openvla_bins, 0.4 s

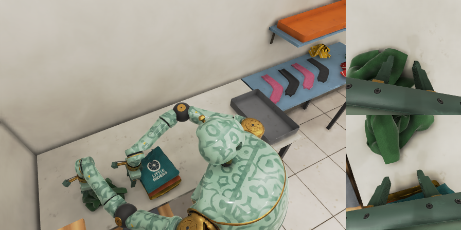R -211 325 1119, -21 73 65, -41 -67 62, 56. L -448 383 1127, -27 74 62, -41 -67 62, 40. Base. Camera 1914, -6 -66 -75

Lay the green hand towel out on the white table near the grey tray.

125 136 126 125 123 133 130 126 128 128 129 132 124 93 128 128 128
